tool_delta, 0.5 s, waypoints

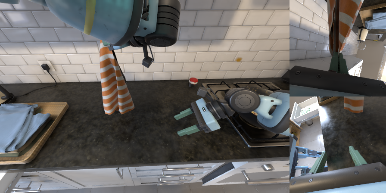R 138 363 239, -75 66 1, 7 7 100, 66. L -124 99 384, -77 30 56, -59 0 -81, 2. Base. Head 0 42. Camera 1410, 0 67 74, 100 0 0

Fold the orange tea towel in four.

R500500500 L527496473497503499499
